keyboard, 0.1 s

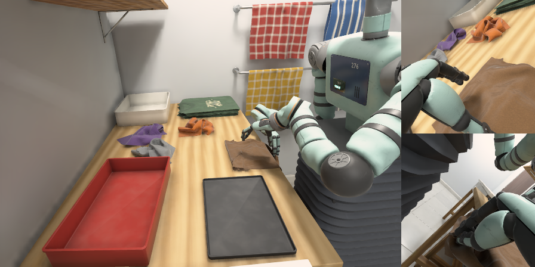R 287 496 830, 9 89 -45, 5 -45 -89, 0, tips 10 34 105, 18 38 104, 3 42 106. L 193 405 775, -4 95 30, 91 16 -39, 81, tips 12 11 103, 17 -86 105, 3 -89 106. Base. Camera 1258, -2 43 90, 100 5 0

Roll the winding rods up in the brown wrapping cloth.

L> a1 f2 w1 i1 q4 j1
